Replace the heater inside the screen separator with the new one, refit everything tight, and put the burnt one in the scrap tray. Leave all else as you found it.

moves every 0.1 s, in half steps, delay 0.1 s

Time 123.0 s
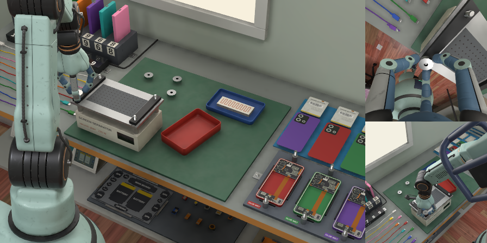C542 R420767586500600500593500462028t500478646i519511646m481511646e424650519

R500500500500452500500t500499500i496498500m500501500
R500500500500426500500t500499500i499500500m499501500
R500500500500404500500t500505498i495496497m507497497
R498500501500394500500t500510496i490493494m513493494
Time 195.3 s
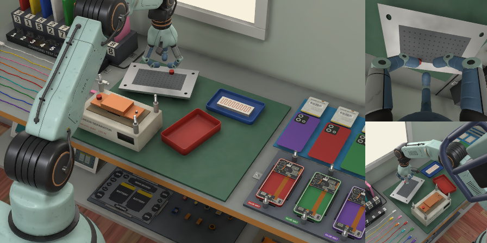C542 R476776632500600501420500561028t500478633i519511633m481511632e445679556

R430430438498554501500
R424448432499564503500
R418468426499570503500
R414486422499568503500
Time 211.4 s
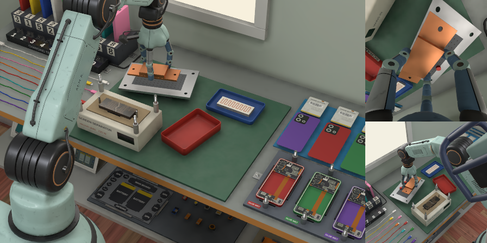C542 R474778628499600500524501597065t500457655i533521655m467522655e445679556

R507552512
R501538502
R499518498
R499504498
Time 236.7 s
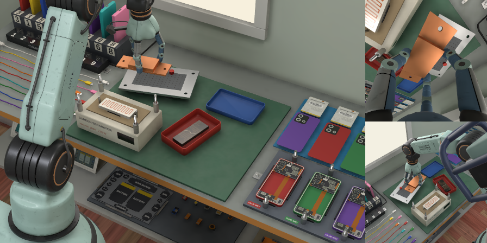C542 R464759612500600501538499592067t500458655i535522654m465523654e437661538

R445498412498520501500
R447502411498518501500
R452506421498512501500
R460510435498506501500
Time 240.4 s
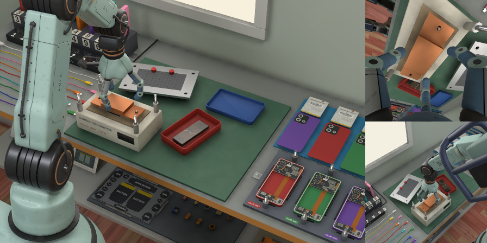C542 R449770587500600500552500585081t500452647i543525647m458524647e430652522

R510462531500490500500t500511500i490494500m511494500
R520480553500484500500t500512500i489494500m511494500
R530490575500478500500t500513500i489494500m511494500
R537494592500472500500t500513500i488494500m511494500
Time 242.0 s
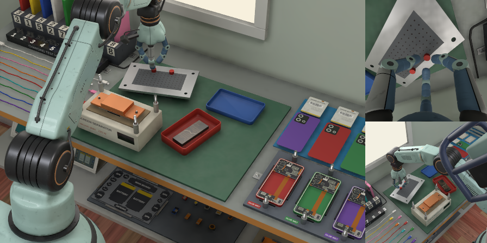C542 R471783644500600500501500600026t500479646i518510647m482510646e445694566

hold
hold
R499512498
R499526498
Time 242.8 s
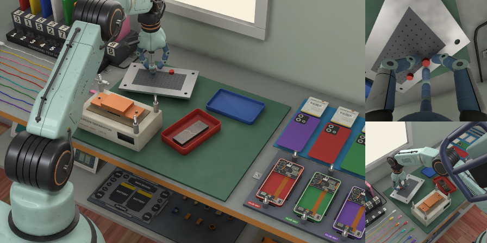C542 R471789644500600500501500600026t500479646i518510646m482510646e445696567

hold
Rt500504500i496498500m504498500
hold
Rt500504500i496498500
R500504500t500504500i496498500m504498500
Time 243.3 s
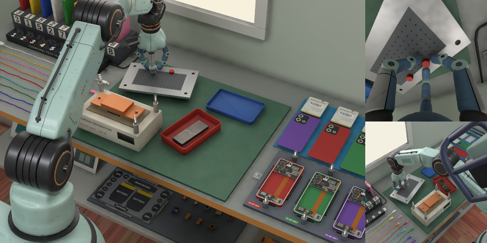C542 R471789644500600500501500600020t500482646i516509646m485509646e445696567

Rt500504500i496498500m504498500
Rt500504500i496498500m504498500
Rt500504500i496498500m504498500
Rt500502499i497498498m503498498
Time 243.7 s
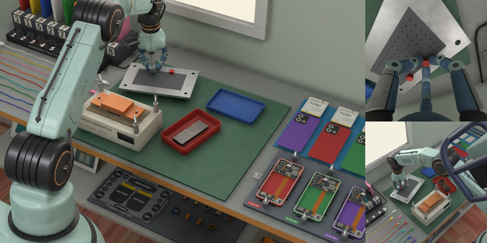C542 R471789644500600500501500600013t500485647i513507647m487507647e445696567

Rt500505497i493496496m507496496
Rt500505497i492496495m508495495
R498496501
R497482499m507496496
R492462490
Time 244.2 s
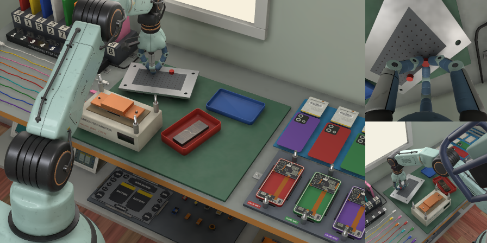C542 R471788644500600500501500600011t500485646i511507646m488507646e445695567

R481444474
R470434457
R460426449
R456426440498500501500
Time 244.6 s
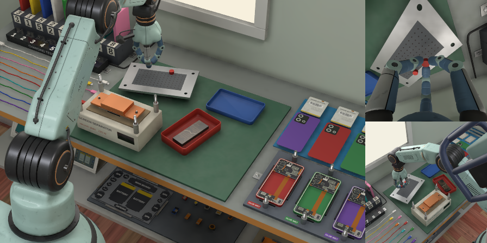C542 R466776637500600501501499600011t500485646i511507646m488507646e441680558

R452432433
R444448426
R440468419i494496497
R439486417
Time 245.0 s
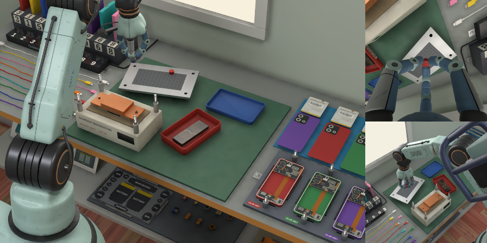C542 R454763622500600501501499600011t500485646i511507646m488507646e434664543

R434498413
R435504415
R441506421
R450512434
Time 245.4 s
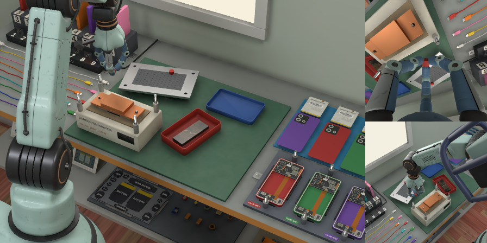C542 R440763603500600501501499600012t500485646i512506646m488507646e428654528

R463520449
R476528468
R491532487
R499526498
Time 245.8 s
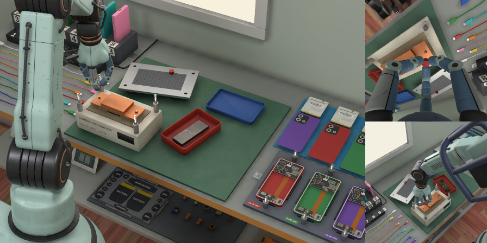C542 R433768593500600500501500600012t500485646i512506646m489507646e427653525

R501512502
hold
hold
hold
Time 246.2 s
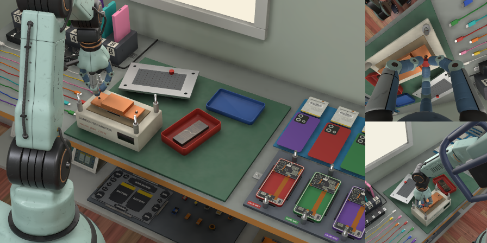C542 R433770593500600500501500600012t500485646i512506646m489507646e427653526

R500510500
R500518500
R500518500
R500516500
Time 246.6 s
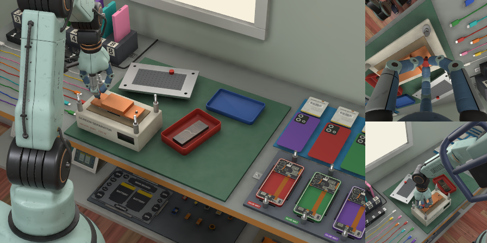C542 R433773593500600500501500600012t500485646i512506646m489507646e427654528

R500514500t500506497i494496497m506496497
R500512500
R500508500
hold
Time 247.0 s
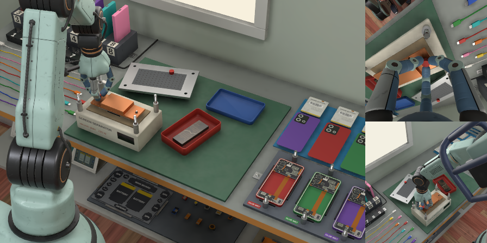C542 R433775593500600500501500600012t500486646i512506646m488507646e428655530

hold
Rt500504498i495497497m505496497
Rt500501499i498499499m502499499
Rt500499500i501501500m499501500
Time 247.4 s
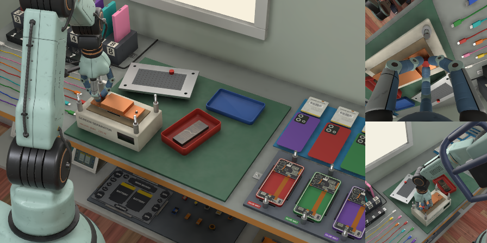C542 R433776593500600500501500600012t500485646i512507646m488507646e428655530

Rt500497500i503501500m498502500
Rt500498500i502501500
hold
Ri501501500m499500500
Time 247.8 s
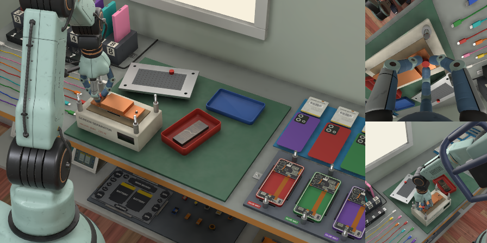C542 R433776593500600500501500600017t500483646i514508646m486508646e428655530

R500498500i502501500m499501500
R500494500m498501500
R500494500t500499501
R500494500
Ri500501501
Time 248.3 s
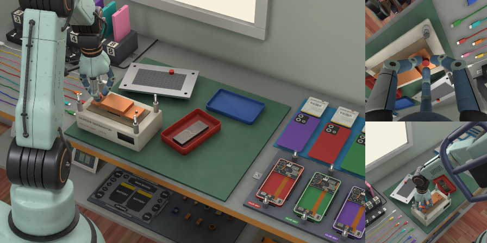C542 R433775593500600500501500600020t500482646i516509646m484509646e428654529

hold
hold
Rt500505500i495497500m503498501
hold
Rt500505500i495497500m504498500
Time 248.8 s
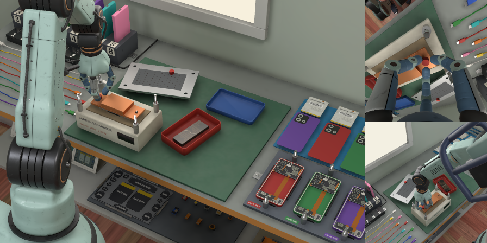C542 R433774593500600500501500600015t500485647i513508647m485509647e427654529

Rt500505500i495497500m505497500
Rt500501500i495497500m505497500
Rt500505498i494496497m506496497
Rt500506497i492495495m508495495
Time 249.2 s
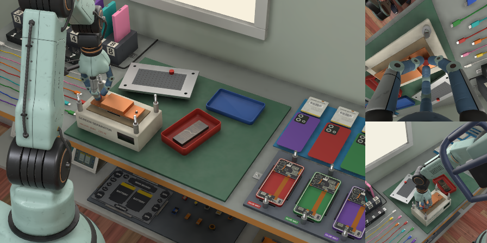C542 R433774593500600500501500600010t500487647i511506648m488507648e427654529

Rm507496495
Rt500506497
R500504500t500506497m505497497
R500508500t500505498i494497497m506497497
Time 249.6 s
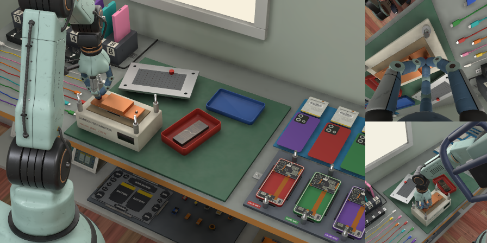C542 R433774593500600500501500600003t500491645i508504645m491505645e427654529

R500510500t500504498i492496496m507496496
R500516500t500505498i491496495m508496496
R500522500i490495495m510495495
R500526500t500506497i489494494m511494494
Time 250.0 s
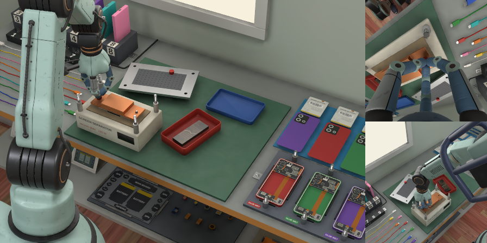C542 R433774593500600500501500600002t500492645i508504645m491505645e428654529

R500530500
R500532500t500508496i487493492m513493493
hold
Rt500510495i485492491m515492491
hold
Rt500511494i483491489m517491489
hold
Rt500513493i481490487m519490488
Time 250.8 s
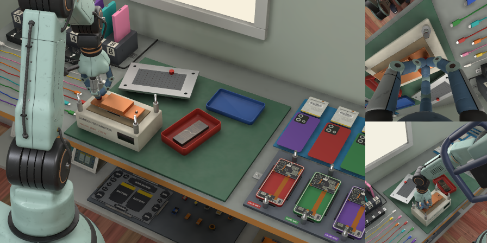C542 R433774593500600501501499600002t500492644i508504645m490505645e428655529

R500522500t500511495i484492490m516492490
R500508500t500502499i494498496m507497496
R500486500498498501500t500491501i506505500m495504500
R500460500500494500500t500487502i511507501m491506501
R506446503500490500500t500487502i512507502m489507502
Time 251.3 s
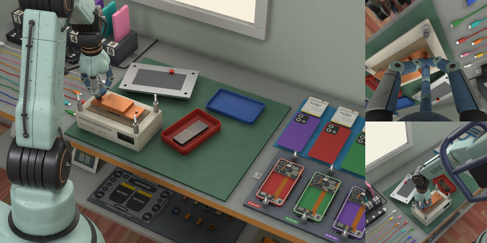C542 R433772593500600499500501600006t500488644i508505644m490505644e427653527

R519452514500482500500m493504502
R537468534500472500500t500498501
R555486550500464500500
R569494563500454500500
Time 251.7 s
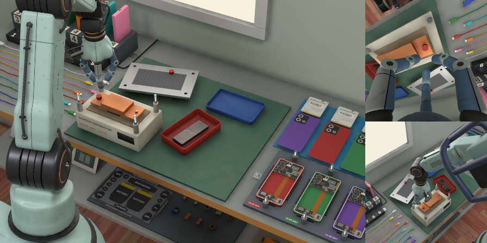C542 R439763598500600500483500599027t500478647i519511646m482511646e429654528

R578496571500444500500
R582498574501440497500
R583504573501440497500
R582516574502442499500
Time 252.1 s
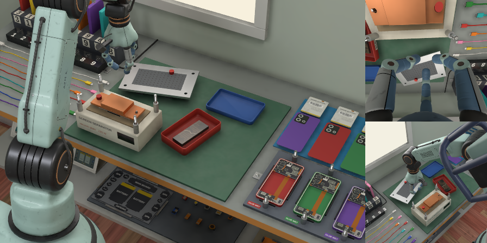C542 R456762614499600500444500583027t500478647i519511646m481511646e436663542

R577534570502450499500
R571548564501460497500
R567560559501468497500
R558562555502478499500
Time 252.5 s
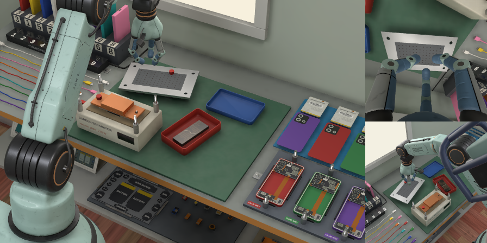C542 R473770629499600499419500558027t500478647i519511646m481511646e445679556

R556560552502488499500
R546552543502494499500
R532538530
R516520516
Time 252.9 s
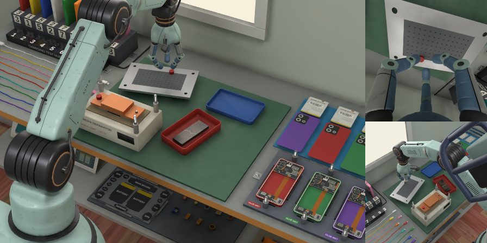C542 R484782639499600499414500551027t500478647i519511646m481511646e451695565

R506508506
hold
hold
R499512503
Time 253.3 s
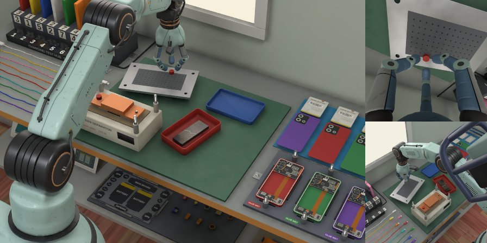C542 R485783641500600500414500551027t500478647i519511646m481511646e452696565

R499526503
R500528500
R500524500
R500514500
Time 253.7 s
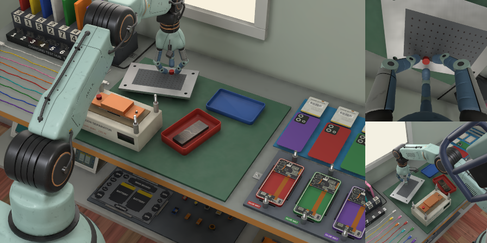C542 R485788641500600500414500551027t500478647i519511646m481511646e452699566

hold
hold
Rt500505500i496498500m504498500
hold
Rt500505500m504498500
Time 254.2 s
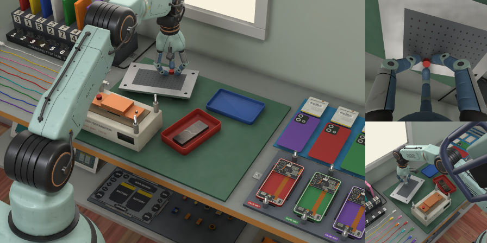C542 R485789641500600500414500551024t500481647i518510646m483510647e452699566

Rt500505500i496498500m504498500
Rt500505500i496498500m504498500
Rt500505500i496498500m504498500
Rt500503500i496497500m504497500
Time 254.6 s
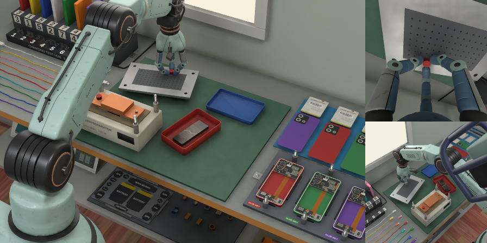C542 R485789641500600500414500551014t500486647i514508647m487508647e452699566

R497506499500500500500t500503498i497498498m504498498
Rt500506496i493495495m508495495
Ri492496495m509496495
R500496500m508496496
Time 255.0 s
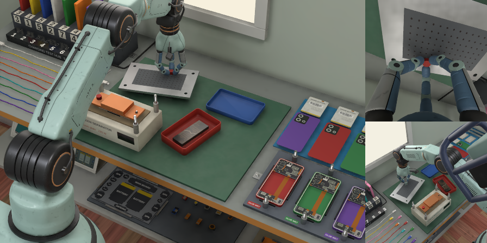C542 R485789641500600500414500551012t500487646i513507646m488507646e452699566

R499480498
R494460485
R487448464
R480436443
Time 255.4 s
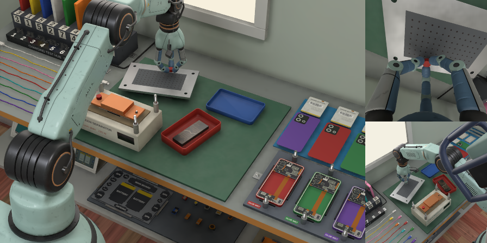C542 R484783639500600500414500551011t500488646i513508646m488507646e450691562

R474430428
R470428421
R470432416
R466446409
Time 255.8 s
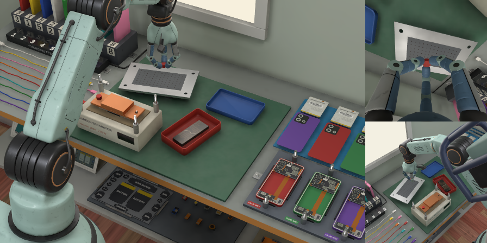C542 R478768622500600501414500551011t500488646i513508646m488507646e444670547

R465466403
R464484397
R463496395
R461504396
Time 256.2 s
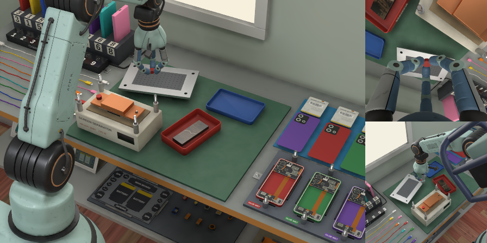C542 R471762600500600501414500551011t500488646i513508646m488507646e437657530

R463506399
R468510413
R476518431
R486528458
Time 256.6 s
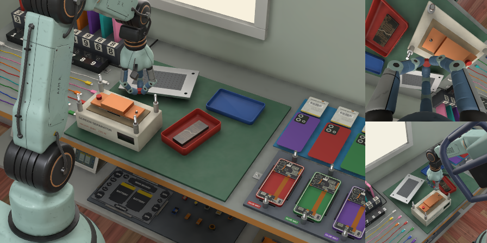C542 R463764580500600501414500551011t500488646i513508646m488507646e431650517

R495534482
R498528496
hold
R500502500
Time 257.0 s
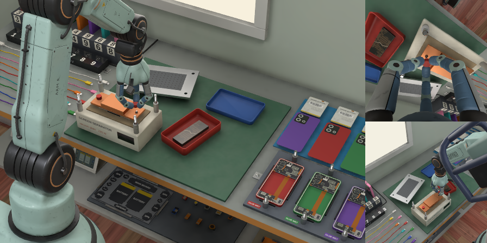C542 R462770576500600500414500551011t500488646i513508646m488507646e432651518

hold
hold
R500508500
R500516500
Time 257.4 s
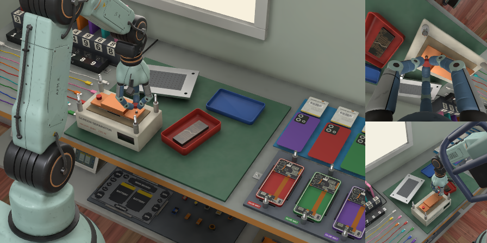C542 R462770576500600500414500551011t500488646i513508646m488507646e433651519

R503518501
R502518499
R500516500
R500512500
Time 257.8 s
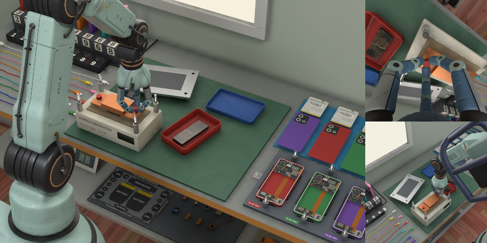C542 R462774576500600500414500551011t500488646i513508646m488507646e434652521

R500508500
Rt500504498i495496497m507497496
Rt500503499i496496498m506498497
hold
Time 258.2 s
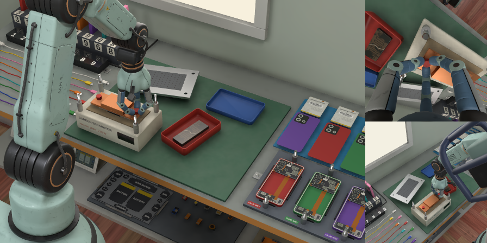C542 R462776576500600500414500551012t500488646i513508646m488507646e434652522

Rt500502499i497497498m505498498
Rt500501499i499500499m501499499
Rt500499500i501501500m499500500
Rt500497500i502502500m497501500
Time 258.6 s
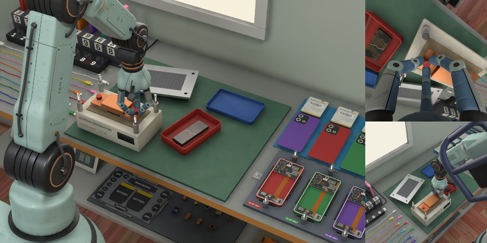C542 R462776576500600500414500551013t500487646i514508646m487508646e434652522

hold
hold
Rt500498500i499500500
R500498500t500498500i500500501
R500494500m499501500
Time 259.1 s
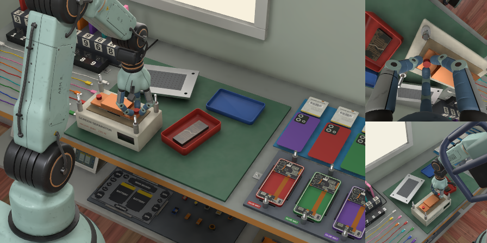C542 R462776576500600500414500551018t500483646i515509646m485509646e434652521

R500492500i501500500
R500494500i501500500
R500496500t500499500
hold
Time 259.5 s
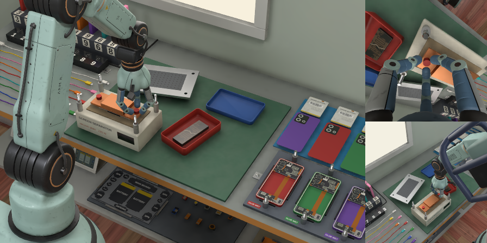C542 R462774576500600500414500551020t500482646i516509646m484509646e434652521

hold
hold
Rt500504500i496498500m504498500
hold
Ri496498500m504498500
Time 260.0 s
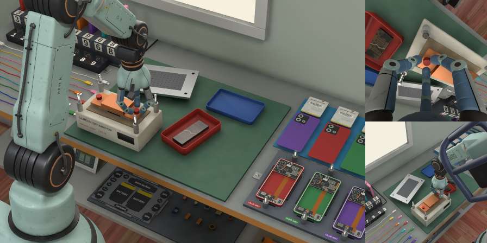C542 R462774576500600500414500551016t500484646i514508647m486508646e434652521

Rt500504500i496497500m504497500
Rt500504500i496497500m504497500
Ri500500499m499500500
Rt500504500i500501499
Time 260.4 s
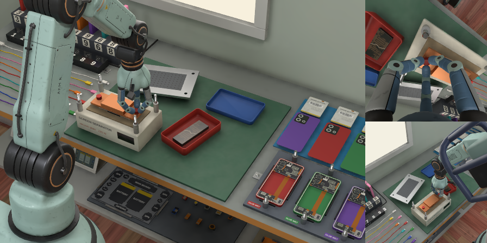C542 R462774576500600500414500551010t500488646i512506647m488507647e434652521

Rt500503498i492496496m507496496
Rt500504498i490494496m510494496
hold
hold
